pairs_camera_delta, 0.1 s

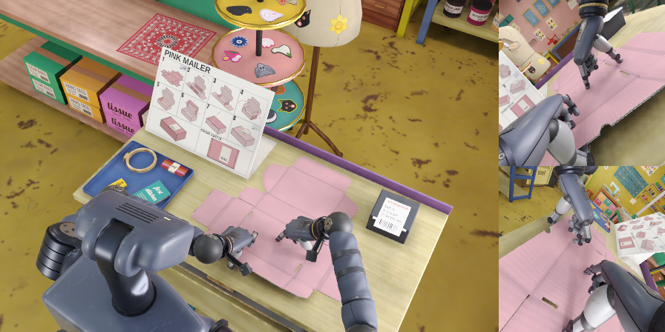R 132 239 1523, 0 63 78, -83 -44 35, 73, tips 16 -14 122, 16 105 124, 6 44 75, -10 40 66, -21 39 60. L -18 255 1507, 5 58 82, -60 67 -44, 31, tips 16 -15 107, 16 -79 108, 6 -44 74, -10 -41 66, -21 -39 59. Base. Camera 2190, 1 -64 -76

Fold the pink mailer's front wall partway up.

R: position x=+0 y=+18 z=+13 rotation rx=-1.1 ry=-1.0 rz=-0.6 grip=-15 thumb thumb_x=-1 thumb_y=+17 thumb_z=+3 index index_x=+5 index_y=-14 index_z=+4 middle middle_x=-1 middle_y=+0 middle_z=+0 ring ring_x=-1 ring_y=+0 ring_z=+0 little little_x=+0 little_y=+0 little_z=+0 | L: position x=+11 y=-25 z=-4 rotation rx=-0.1 ry=-0.1 rz=+0.0 grip=-1 thumb thumb_x=+0 thumb_y=+0 thumb_z=+0 index index_x=-1 index_y=+0 index_z=-1 middle middle_x=+0 middle_y=+0 middle_z=+0 little little_x=+0 little_y=+0 little_z=+0 | base forward=+0 left=+0 turn_left=+0.0
